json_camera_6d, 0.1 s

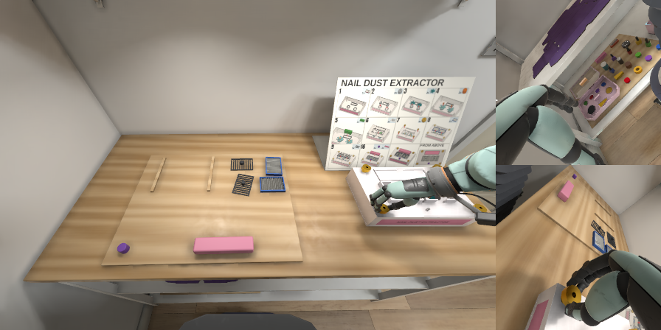R 350 111 478, 0 66 75, -95 -23 20, 14, tips 6 25 104, 21 51 105, 7 53 105. L -331 635 564, 0 66 75, 0 75 -66, 81, tips 13 10 103, 18 -89 104, 3 -89 105. Base. Head 0 38. Camera 1312, 0 -66 -75
{"right": {"position": [0.350, 0.111, 0.478], "rotation": [-0.303, 0.713, -0.632, -0.953, -0.228, 0.200], "gripper": 0.014, "thumb": [0.006, 0.025, 0.104], "index": [0.021, 0.051, 0.105], "middle": [0.007, 0.053, 0.105]}, "left": {"position": [-0.331, 0.635, 0.564], "rotation": [1.000, 0.002, 0.001, -0.001, 0.748, -0.663], "gripper": 0.081, "thumb": [0.013, 0.010, 0.103], "index": [0.018, -0.089, 0.104], "middle": [0.003, -0.089, 0.105]}, "base": [0.000, 0.000, 0.000], "head": [0.000, 0.662]}

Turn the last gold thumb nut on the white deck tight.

{"right": {"position": [0.350, 0.110, 0.478], "rotation": [-0.554, 0.622, -0.553, -0.832, -0.416, 0.366], "gripper": 0.000, "thumb": [0.018, 0.055, 0.091], "index": [0.017, 0.038, 0.100], "middle": [0.005, 0.037, 0.098]}, "left": {"position": [-0.331, 0.635, 0.565], "rotation": [1.000, 0.002, 0.001, -0.001, 0.748, -0.664], "gripper": 0.081, "thumb": [0.013, 0.010, 0.103], "index": [0.018, -0.089, 0.104], "middle": [0.003, -0.089, 0.105]}, "base": [0.000, 0.000, 0.000], "head": [0.000, 0.662]}
